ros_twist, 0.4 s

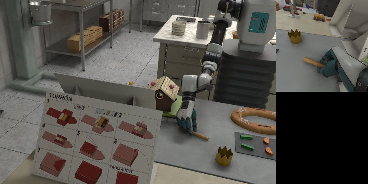R 670 -239 16, 14 38 -91, 94 -34 0, 9, tips 15 30 125, 15 63 126, 6 43 74, -10 40 67, -22 39 59. Base. Camera 1727 -213 730, -86 -23 -46, -29 96 5

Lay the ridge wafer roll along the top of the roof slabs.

twist: {linear: {x: 0.000, y: 0.000, z: 0.000}, angular: {x: 0.00, y: 0.00, z: 0.00}}
gripper: {position: 0.000}
thumb: {thumb_x: 0.001, thumb_y: 0.007, thumb_z: -0.002}
index: {index_x: 0.002, index_y: -0.011, index_z: -0.002}
middle: {middle_x: 0.000, middle_y: 0.000, middle_z: 0.000}
ring: {ring_x: 0.000, ring_y: 0.000, ring_z: 0.000}
little: {little_x: 0.000, little_y: 0.000, little_z: 0.000}
cmd_vel: {linear: {x: 0.000, y: 0.000}, angular: {z: 0.000}}
